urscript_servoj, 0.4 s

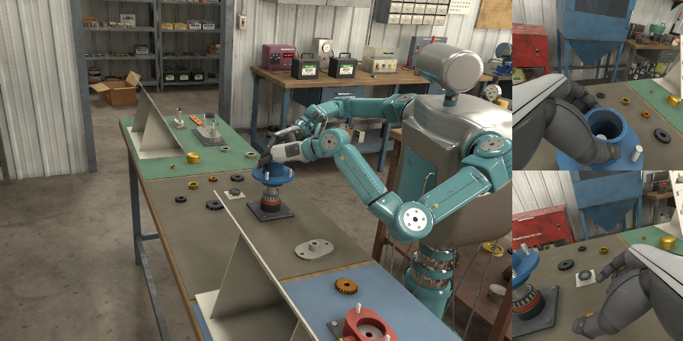R joints 71 64 -65 119 49 -42 99, 564 -177 113, 22 73 -64, 96 -29 0, 41, tips 15 8 125, 16 85 125, 6 44 75. L joints 67 18 -39 97 41 -70 76, 625 5 176, 11 -75 -65, -99 -15 0, 52, tips 15 -12 125, 20 -79 126, 3 -79 126. Torso joints 260. Base. Camera 891 1153 657, -17 -90 -40, -99 16 6
servoj([1.2330, 1.1130, -1.1285, 2.0732, 0.8475, -0.7351, 1.7259]) # right
rq_move(145) # right
set_thumb([0.015, 0.008, 0.125]) # right
set_index([0.016, 0.085, 0.125]) # right
set_middle([0.006, 0.044, 0.075]) # right
servoj([1.1696, 0.3062, -0.6782, 1.6854, 0.7242, -1.2279, 1.3276]) # left
rq_move(118) # left
set_thumb([0.015, -0.012, 0.125]) # left
set_index([0.020, -0.079, 0.126]) # left
set_middle([0.003, -0.079, 0.126]) # left
set_torso([0.260])
set_base([0.000, 0.000, 0.0000])

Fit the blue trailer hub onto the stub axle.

servoj([1.2312, 1.1154, -1.1281, 2.0769, 0.8445, -0.7346, 1.7289]) # right
rq_move(144) # right
set_middle([0.006, 0.044, 0.074]) # right
servoj([1.0794, 0.3234, -0.6963, 1.6938, 0.6840, -1.1460, 1.3139]) # left
rq_move(157) # left
set_thumb([0.021, -0.050, 0.115]) # left
set_index([0.020, -0.055, 0.120]) # left
set_middle([0.004, -0.065, 0.122]) # left
